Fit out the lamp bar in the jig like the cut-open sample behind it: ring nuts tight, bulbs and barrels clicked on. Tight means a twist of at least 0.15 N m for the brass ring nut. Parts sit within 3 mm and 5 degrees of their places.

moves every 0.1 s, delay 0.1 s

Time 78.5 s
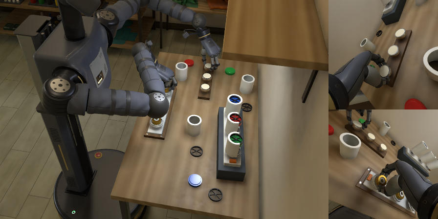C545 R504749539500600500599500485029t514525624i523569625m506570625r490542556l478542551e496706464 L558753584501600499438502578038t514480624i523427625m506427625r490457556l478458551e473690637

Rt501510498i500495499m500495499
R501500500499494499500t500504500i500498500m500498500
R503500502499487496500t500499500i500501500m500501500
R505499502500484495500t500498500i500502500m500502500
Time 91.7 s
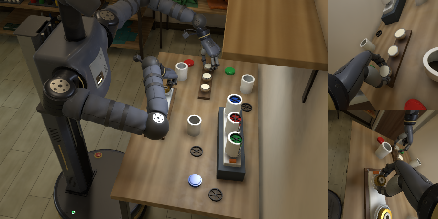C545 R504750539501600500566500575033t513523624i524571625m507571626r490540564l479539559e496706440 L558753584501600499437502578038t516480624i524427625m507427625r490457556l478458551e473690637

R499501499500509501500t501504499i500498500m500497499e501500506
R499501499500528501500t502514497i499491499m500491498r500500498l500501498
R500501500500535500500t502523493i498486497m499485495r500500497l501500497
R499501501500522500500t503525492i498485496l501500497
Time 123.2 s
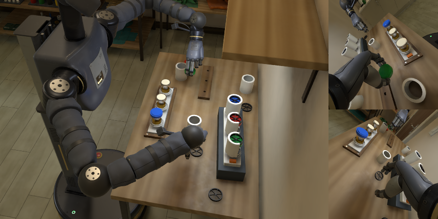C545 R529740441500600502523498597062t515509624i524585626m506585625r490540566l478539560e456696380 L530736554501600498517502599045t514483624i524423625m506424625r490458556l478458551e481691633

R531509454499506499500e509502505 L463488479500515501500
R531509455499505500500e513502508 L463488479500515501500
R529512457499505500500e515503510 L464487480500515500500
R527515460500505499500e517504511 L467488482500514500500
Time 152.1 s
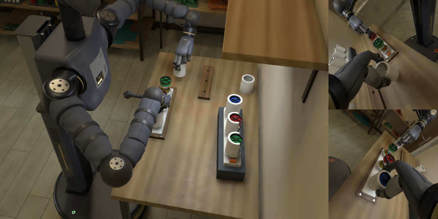C545 R495741490500600501520499598058t514510624i525584626m506582625r490543556l477542551e470698389 L520740569499600498536502593051t516486624i523420625m506421625r490457556l478458551e471689638

R498467493500507500500t501497500i499501500m500502500r500498506l502496505 L481465467500500500500e510494496
R497466485500510500500t501502500r500499503l501498505 L481465466e514494494
R495468476499514500500t500496500i500504500m500506500r500500502 L481467466
R493471471499515501500t500490500i500511500m500512500r500500502l500501503 L481470465
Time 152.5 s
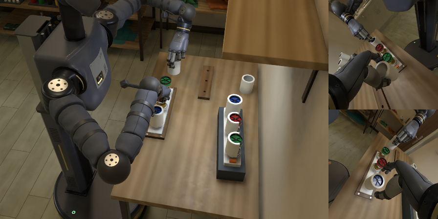C545 R495728487500600501529499596069t515504624i524588626m506588625r490540562l479539556e468690387 L513725555500600499536501593051t516486624i523420625m506421625r490457556l478458551e475687636

R494473470500515501500l500500502 L481473466
R495479476500512500500r500500502 L485479473
R496485483499508500500r500500502l501500501 L490486482
R498492492499504501500 L495493492
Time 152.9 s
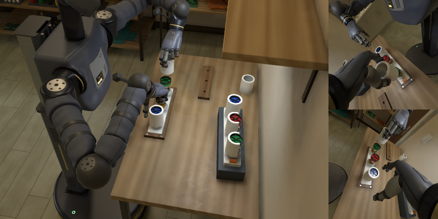C545 R492716475500600501549499587090t515494624i524599626m506599626r490540564l478539559e456684379 L505714541500600499537501593051t516486624i523420625m506421625r490457556l478458551e484685632

hold
R501500500500500500500 L500500500
hold
L500502499t501470493i499515498m500515497
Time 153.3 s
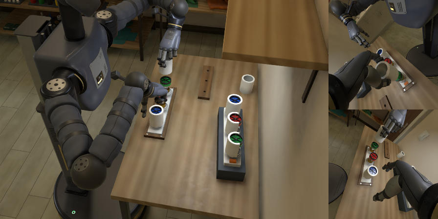C545 R492714473499600500552500586091t515494624i524599626m506600625r490540566l479539559e454683378 L504712539499600498536502593051t516486624i523420625m506421625r490457556l478458551e485685630

L499512496504500498500t501474495i499513499m500513498
L498524493508500496500t500477496i500512499m500511498
L498526492508500496500t500479497i499511499
L498521495506500497500t500481497i499510499m500510498
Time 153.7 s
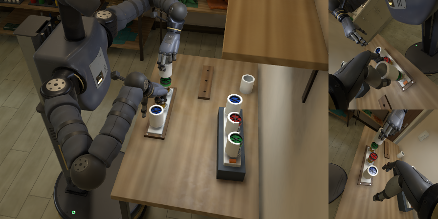C545 R492714473500600500552500586091t515494624i524599626m506600625r490540566l479539559e454683378 L504717538502600504536496593051t515486624i524419625m506420626r490457556l478458551e488686629

L499514498t501481497
L500509501501500500500t502482497i499509499m500509498
L501504503
L502501504t502483498i499508499
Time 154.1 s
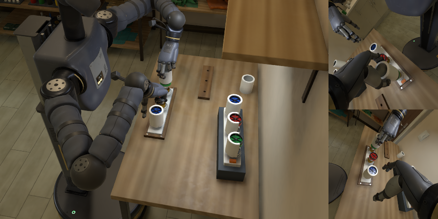C545 R492714473500600500552500586091t515494624i524599626m506600625r490540566l479539559e454683378 L504724537504599510536489593052t514487624i524419626m506420626r490457556l478458551e490688627

L502501504496500501500
L502503505493500502500
L501504506492500503500t501483498m500508498
L501505504493500503500
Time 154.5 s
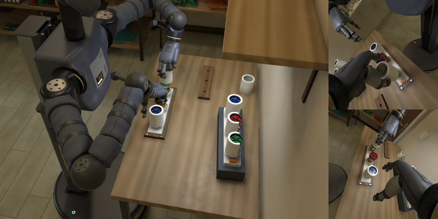C545 R492715472500600500552500586091t515494624i524599626m506600626r490540566l479539559e454683378 L504725538503600505536495593052t515487624i524419625m506420626r490457556l478458551e486688630

L501509501
L500512499
L499509499
hold
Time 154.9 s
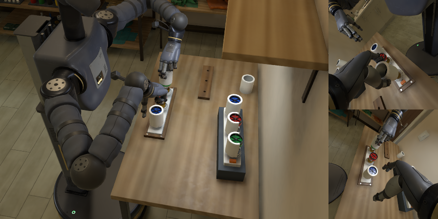C545 R492714473500600500552500586091t515494624i524599626m506600626r490540566l479539559e454683378 L505728539500600498536502593052t515487624i524420625m506421625r490457556l478458551e483690632

L499503500
hold
L499505500t501478496i499510499m500510498
L499515500t503461489i498518497m499518495r500500501l500500501
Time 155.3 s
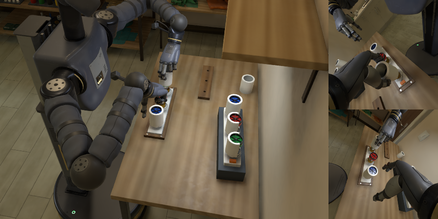C545 R492715473500600500552500586091t515494624i524599626m506600625r490540566l479539559e454683378 L504729539500600498536501593052t515487624i524420625m506421625r490457556l478458551e483690632

L499525499t506446478i498527494m499526491
L500528500t506446478i498528493
L500525500i498529493m500527491r500500499
L499520500t506448479i497528493l500500499
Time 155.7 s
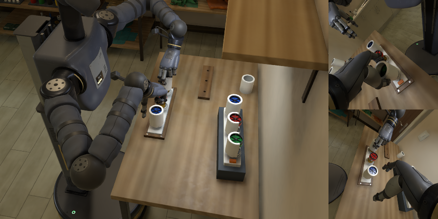C545 R492714473500600500552500586091t515494624i524599626m506600626r490540566l479539559e454683378 L504737539500600498536501593050t515485624i525420625m506421625r490457557l478458552e483692632

L499517500t505454483i497524495m499523493e499501501
L499516500t504461488i497520496m499519495
L500516500t504469493i497516498m499515497r499499499l500499499
L500517501t502477496i498511499m500511498
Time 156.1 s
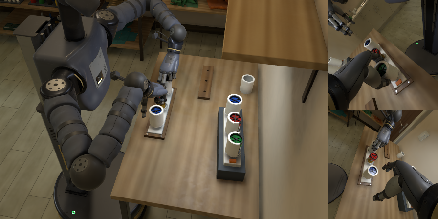C545 R492714473500600500552500586091t515494624i524599626m506600625r490540566l479539559e454683378 L504742538501600498536502593050t514486624i524420625m506421625r490457556l478458551e482692632

L500518501t502485498i499507499m500507499
L500514501t502487499i500506500m500506500l501500500
Lt502480497i499509499m500509498r500501501l501501501
L499508502t503465492i498516498m500515496r500501502l501501502
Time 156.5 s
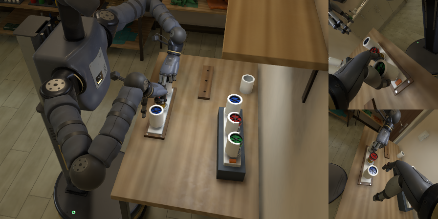C545 R492714472500600500552500586091t515494624i524599626m506600625r490540566l479539559e454683378 L505744538501600497536502593052t515488624i524420625m506422625r489456555l478458550e482693632

L499503503t505449481i497525494m500523492
L498500502t506445478i497528493m499526491l501500501
L498497501i497529493
L498497501t506448479l500500499
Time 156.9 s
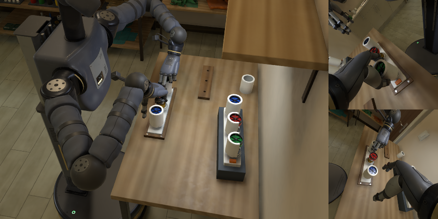C545 R492715472500600500552500586091t515494624i524599626m506600625r490540566l479539559e454683378 L505744538501600498536502593049t514485624i524420625m505422625r490457556l478458552e482693632

Lt506453483i498525495m501523493r500500499
Lt504460488i499521496m501519494r500499499
Lt503468492i499516497m501515496r500499499l500499499
L499501501t502477496i499512499m500511498r500499498l500499499
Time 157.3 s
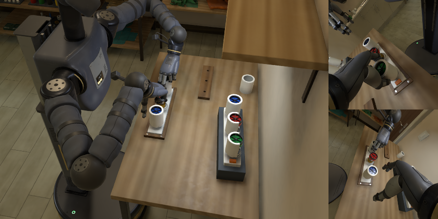C545 R492714473500600500552500586091t515494624i524599626m506600625r490540566l479539559e454683378 L504743538500600498536501593050t514486624i524420625m506422625r490457556l478458551e482693632

L499506501t502486498i499507499m500507499
L499511501t501490499i499505500m500505500r500500499
L499514501t501488499i499506500r500501501l501501501
L499516502t502477496i499511499m500510498r500501502l501501502
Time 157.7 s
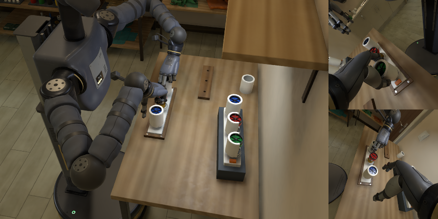C545 R492714472500600500552500586091t515494624i524599626m506600626r490540566l479539559e454683378 L504744538501600498536502593052t515488624i524420625m506422625r490456554l477457550e482693632

L499516502t503460489i498519496m500518494r500501503
Lt506444478i497528493m500525490
L498509503t506444477
L498502503m499525491r500500502l501500500
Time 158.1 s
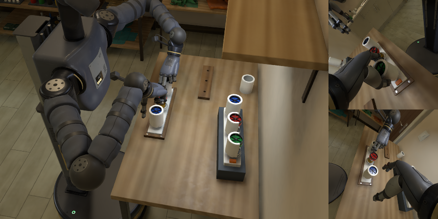C545 R492715472500600500552500586091t515494624i524599626m506600625r490540566l479539559e454683378 L505745538502600497536502593049t515487624i524421625m506424625r490457554l478458551e482694632

L498499503t505449481i497525494m499523492
L498496502t504456486i498522496m500520494r500499500l500500499
L498496502t503464491i498518497m500516495l500499499
Lt502472494i499514498m500512497r500499499
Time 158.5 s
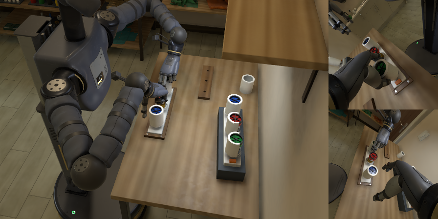C545 R492715473500600500552500586091t515494624i524599626m506600626r490540566l479539559e454683378 L505744538500600498536502593050t515486624i524420626m506423625r490457555l478458551e482694632

Lt501481497i499509499m500508498l500499499
L499500501t501486498i499507499m501506498
L499501501t501490499i499505499m501504499r500501500l501501500
L499508501t501484498i499508499m501506499r500501501l501501501
L499515501t503471494i499514498m500513497r500501503l501501502
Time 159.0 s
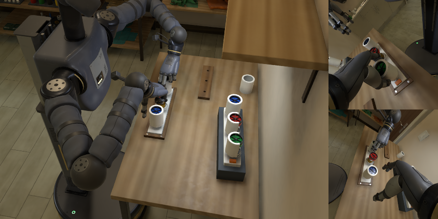C545 R492714473500600500552500586091t515494624i524599626m506600625r490540566l479539559e454683378 L504744538500600498536502593052t515488624i524420625m506422625r490456555l478458550e482694632

L499517502t504454486i498523496m500521494
L498519503t506444477i497528493m499526490r500501502
L498518503i497528493
L498516503t505446478i497527493m499524491l500500499
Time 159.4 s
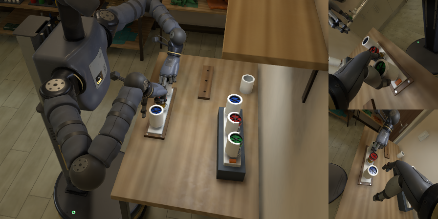C545 R492714472500600500552500586091t515494624i524599626m506600625r490540566l479539559e454683378 L505745538502600497536502593049t515487624i524421625m506424625r490457555l478458552e482694632

L498509503t504451483i497524495m500521493r499500501
L498500503t503458488i498520496m500517495
L498496502t502467492i498516497m500514496l500499499
L498494502t502476495i499512498m500510497r500500499
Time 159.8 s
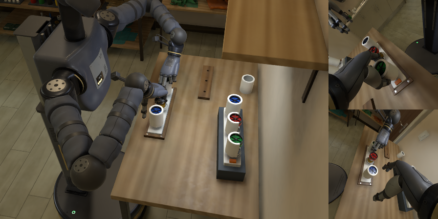C545 R492715472500600500552500586091t515494624i524599626m506600625r490540566l479539559e454683378 L505745538500600499536501593050t515486625i524421625m506423625r490457556l478458551e483694632

L498494502t501483497i499508499m500507498
Lt501487499i499507500m500505499
L499496500m500507499r500500501
Lt502479497i499512499m500511498l501501501
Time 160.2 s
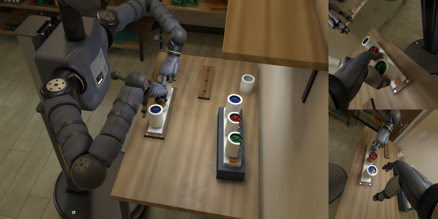C545 R492714473500600500552500586091t515494624i524599626m506600625r490540566l479539559e454683378 L504744539500600499536501593052t515487624i524419626m506421625r490457555l477458550e482694632

Lt503464490i498520496m500518494r500501502l501501502
L499498500t506448480i497529493m499526490
L499499500t504459487i498522495m500520493
L499500500t501486498i499507499m500507498r500499499l500500499
Lt500502500i500499500m501499500
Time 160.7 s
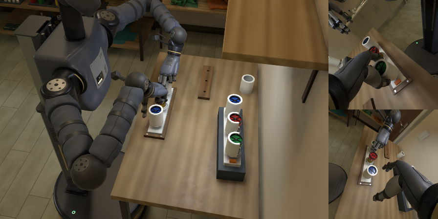C545 R492714473500600500552500586091t515494624i524599626m506600625r490540566l479539559e454683378 L504744539500600499536501593049t515486625i524420626m505422625r490458557l478459552e482694632

Lt500503500i500497500m500497500
L499496500t501503500i500496500m500496500
L499485500500499500500t501503500i500495500m500495500
L500475500500498500500t501506500i500495500m500493500r500502503l500500503e499488503
